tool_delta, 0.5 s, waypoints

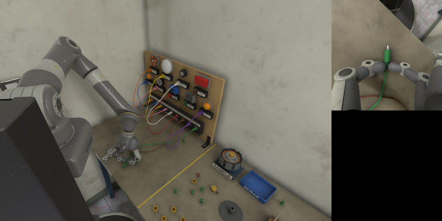R -214 793 639, -15 97 -20, -97 -11 21, 5, tips 0 -15 157, 30 119 162, 0 13 160, -30 122 159. Base. Camera 798, 0 58 82, 100 0 0

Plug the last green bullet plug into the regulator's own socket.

R504500503500500500497t500503500i500506495m500496500r500502498 B500500500
